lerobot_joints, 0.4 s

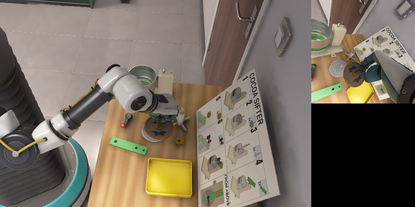R joints 20 43 99 44 -79 2, 514 -438 179, 0 -1 -100, 100 9 0, 0, tips 16 38 124, 25 55 126, 6 50 124, -10 42 56, -22 42 51. Torso joints 404. Base. Camera 244 -880 924, 30 53 -79, 90 -44 4
{"j1.pos": 20.1, "j2.pos": 43.4, "j3.pos": 99.4, "j4.pos": 44.4, "j5.pos": -79.2, "j6.pos": 1.8, "grip.pos": 0, "thumb_x.pos": 15.6, "thumb_y.pos": 37.7, "thumb_z.pos": 123.7, "index_x.pos": 24.7, "index_y.pos": 54.9, "index_z.pos": 126.1, "middle_x.pos": 6.2, "middle_y.pos": 49.7, "middle_z.pos": 124.0, "ring_x.pos": -10.4, "ring_y.pos": 42.2, "ring_z.pos": 56.0, "little_x.pos": -21.8, "little_y.pos": 41.5, "little_z.pos": 51.3, "t1.pos": 403.7, "forward.pos": 0.0, "left.pos": 0.0, "turn_left.pos": 0.0}

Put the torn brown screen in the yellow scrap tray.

{"j1.pos": 16.1, "j2.pos": 51.5, "j3.pos": 86.0, "j4.pos": 53.2, "j5.pos": -66.0, "j6.pos": -4.8, "grip.pos": 0, "thumb_x.pos": 16.4, "thumb_y.pos": 51.7, "thumb_z.pos": 118.6, "index_x.pos": 20.8, "index_y.pos": 41.0, "index_z.pos": 120.4, "middle_x.pos": 6.3, "middle_y.pos": 48.3, "middle_z.pos": 123.4, "ring_x.pos": -10.6, "ring_y.pos": 42.4, "ring_z.pos": 55.6, "little_x.pos": -21.1, "little_y.pos": 40.6, "little_z.pos": 52.1, "t1.pos": 403.7, "forward.pos": 0.1, "left.pos": 0.1, "turn_left.pos": 0.0}
